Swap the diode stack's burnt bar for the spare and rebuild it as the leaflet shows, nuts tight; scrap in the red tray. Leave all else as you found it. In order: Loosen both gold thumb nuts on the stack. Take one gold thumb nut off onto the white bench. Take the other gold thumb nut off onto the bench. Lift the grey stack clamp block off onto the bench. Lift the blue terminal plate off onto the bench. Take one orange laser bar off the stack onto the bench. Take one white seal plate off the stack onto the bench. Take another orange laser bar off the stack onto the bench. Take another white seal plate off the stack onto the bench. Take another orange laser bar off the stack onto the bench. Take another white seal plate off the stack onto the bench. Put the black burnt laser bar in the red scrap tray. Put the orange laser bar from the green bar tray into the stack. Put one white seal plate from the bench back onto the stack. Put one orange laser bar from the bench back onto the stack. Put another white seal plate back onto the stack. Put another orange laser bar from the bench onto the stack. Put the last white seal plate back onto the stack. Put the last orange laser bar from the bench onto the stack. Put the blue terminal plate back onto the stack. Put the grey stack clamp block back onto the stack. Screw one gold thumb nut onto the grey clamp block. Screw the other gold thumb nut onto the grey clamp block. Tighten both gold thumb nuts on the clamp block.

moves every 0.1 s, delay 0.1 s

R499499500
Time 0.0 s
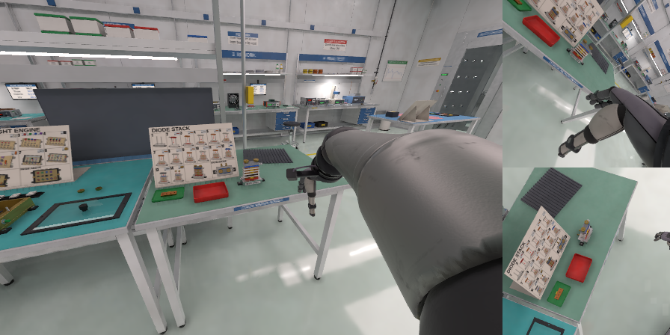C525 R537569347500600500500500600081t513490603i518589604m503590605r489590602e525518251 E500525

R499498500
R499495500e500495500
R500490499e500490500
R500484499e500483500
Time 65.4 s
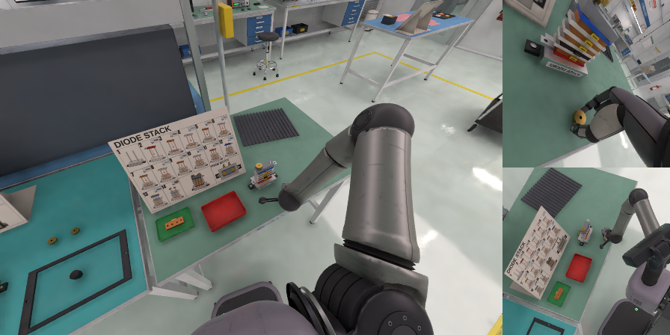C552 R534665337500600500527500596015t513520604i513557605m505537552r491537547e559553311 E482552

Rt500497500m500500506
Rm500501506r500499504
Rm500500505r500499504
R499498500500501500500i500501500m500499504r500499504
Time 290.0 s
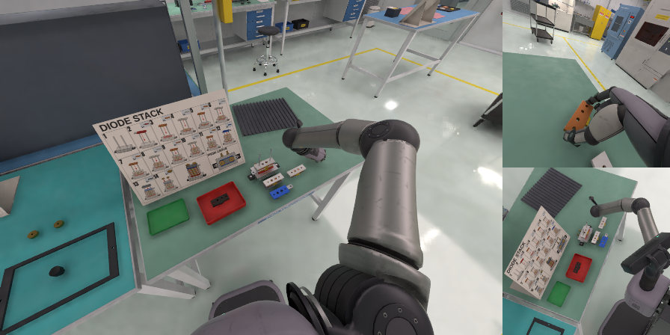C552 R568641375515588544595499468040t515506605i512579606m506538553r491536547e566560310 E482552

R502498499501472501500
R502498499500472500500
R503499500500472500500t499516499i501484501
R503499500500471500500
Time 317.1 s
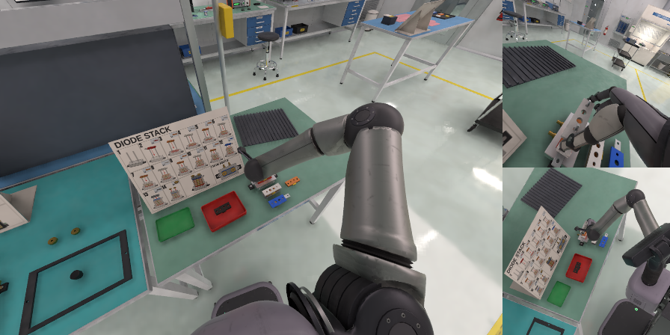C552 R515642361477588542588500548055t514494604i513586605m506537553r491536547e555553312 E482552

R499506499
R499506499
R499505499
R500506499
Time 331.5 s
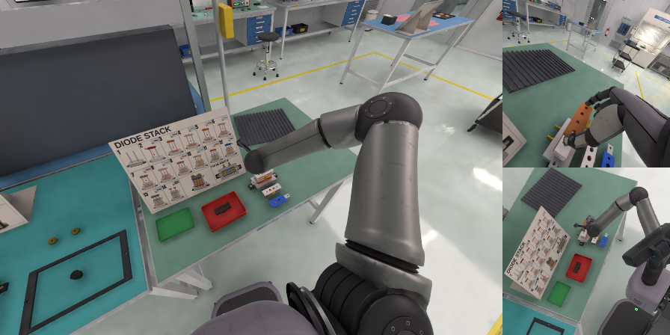C552 R515633361478589539587499550042t513502604i512575605m506538553r491537547e557547310 E482552

R500505500
R500505500
R501505500
R502505500
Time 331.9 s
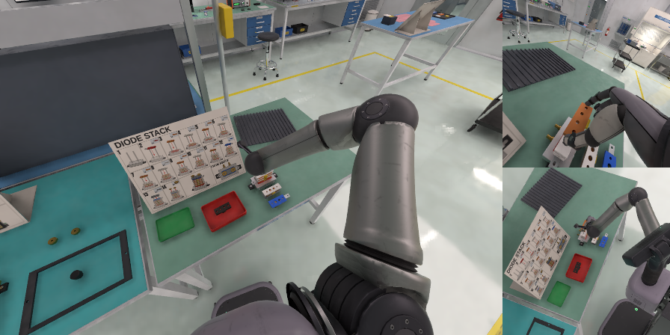C552 R515636361478589539587500550042t513501604i512574605m506538553r491537547e556548310 E482552

R501504500
R499502499
R497501498
R496500497
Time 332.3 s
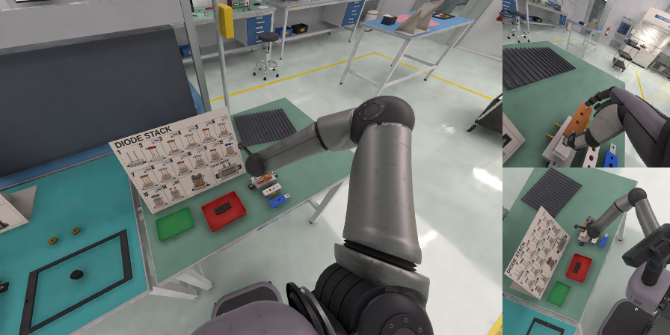C552 R516637361478589539587499550043t513501604i512574605m506538553r491537547e556549311 E482552

hold
R498499499
R499499501
R499499502
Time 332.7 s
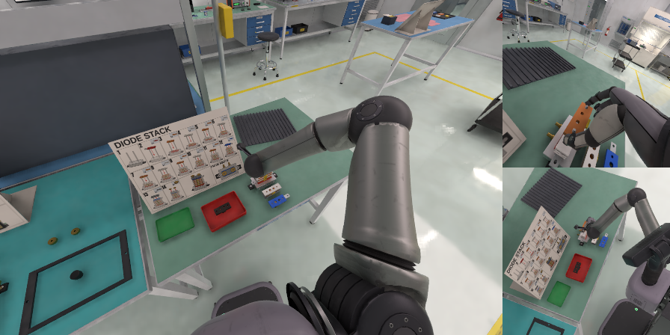C552 R515638361478589539587500550042t513502604i512575605m506538553r491537547e555549311 E482552

hold
R500499499
R501500497
R501500496
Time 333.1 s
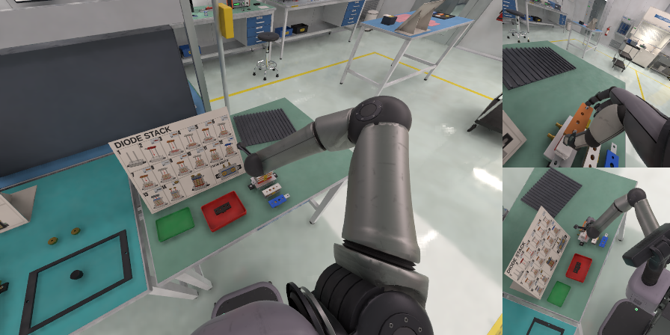C552 R515638361478589539587500550042t513502604i512575605m506538553r491537547e555549311 E482552

hold
R499499499
R499501500
R499503500
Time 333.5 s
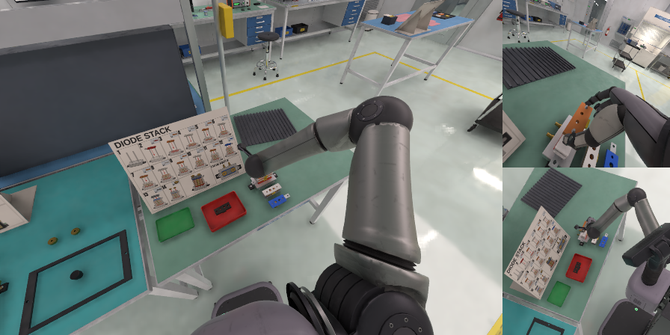C552 R515638360478589539587499550042t514502604i512575605m506538553r491537547e555549311 E482552

R499505499
R499505499
R499505499
R499505499
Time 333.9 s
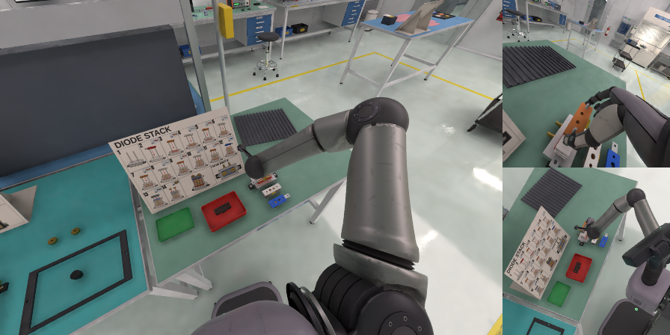C552 R515640361478589539587500550042t513502604i512575605m506538553r491537547e555550312 E482552

R499505499e500507502
R500506499
R500506499
R500505499
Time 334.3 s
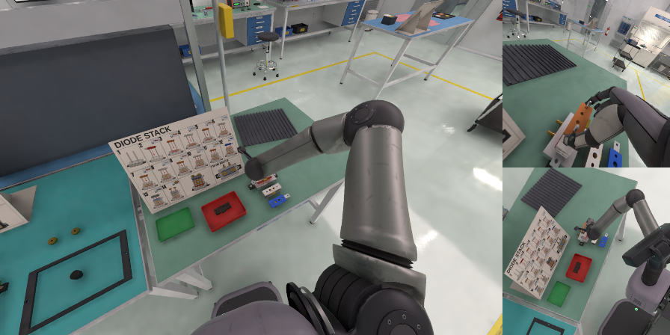C552 R515641361478589539587499550042t513502604i512575605m506538553r491537547e555552312 E482552

R499505499
R499506499
R500506499
R500506499
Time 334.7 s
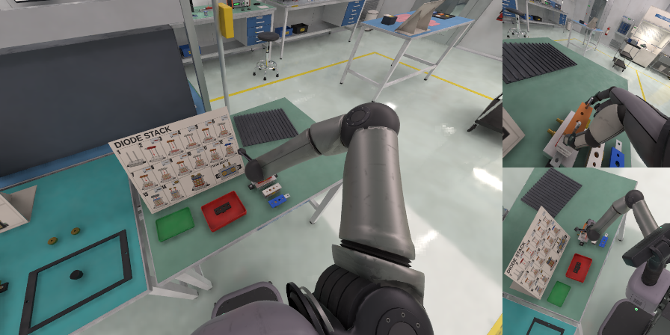C552 R515644361478589539587499550042t513502604i512575605m506538553r491537547e554554313 E482552

R500505499
R499505499
R499504499
hold
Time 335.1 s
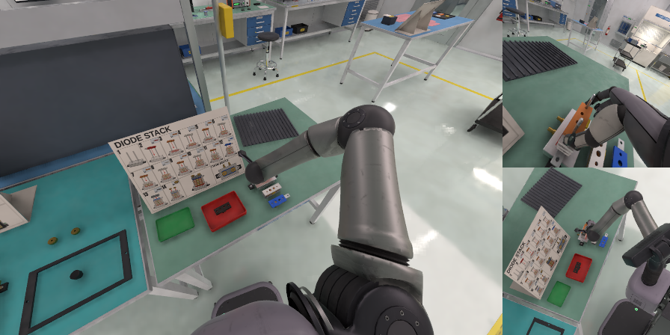C552 R515646361478589539587499550042t513502604i512575605m506538553r491537547e553555313 E482552

R500500499
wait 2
Rt500509500i501491500
Rt499500500i500500501
R499499499t500499500i500502500
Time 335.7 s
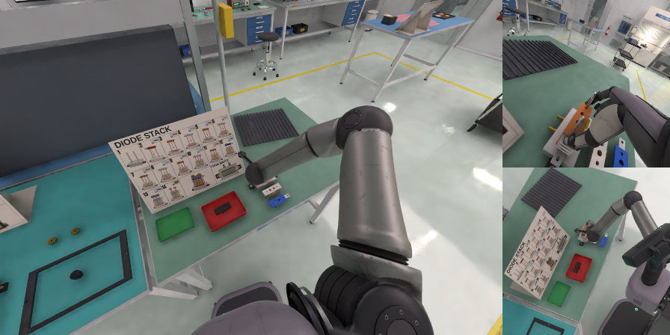C552 R515647361478589539587500550042t513501604i512575605m506538553r491537547e553556314 E482552

Rt500498500i500503500
Rt500497500i500503499
Rt500493500i500508500m500499502r500499502
Rt500490499i500511498m500499505r500499504
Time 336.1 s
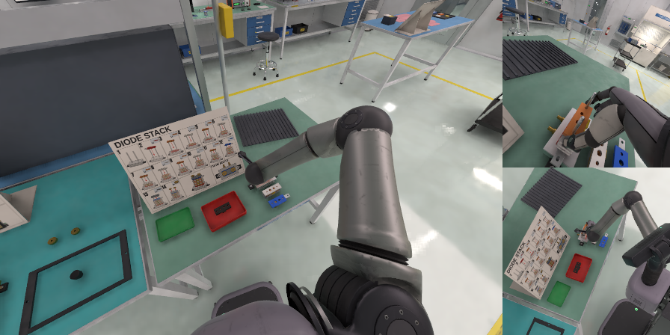C552 R515647361478589539587499550047t513498604i512578605m506538553r491537547e553556314 E482552

Rt500493499m500498506r500499504
Rm500499506r500499505
Ri501503499m500500505r500499504
Rr500499504
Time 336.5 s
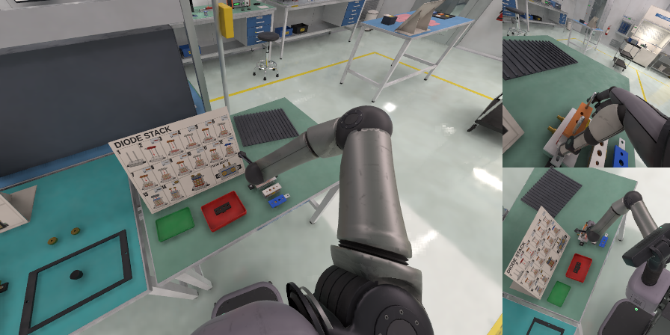C552 R515647361478589539587500550059t513490603i512586605m506536559r491535551e553556314 E482552

hold
Ri500503499
hold
hold
hold
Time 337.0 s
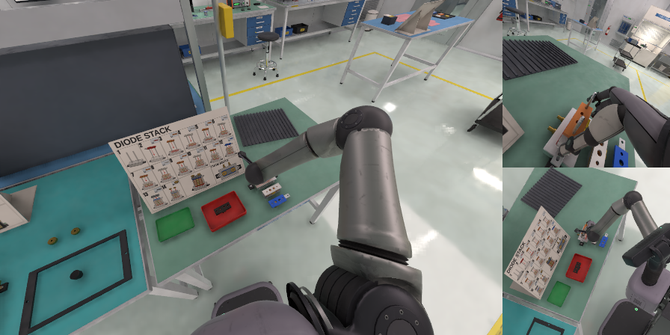C552 R515647361478589539587500550060t513489603i513588604m506536562r491534555e553556314 E482552

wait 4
R500495498
R502488495
R507487486
R514492472
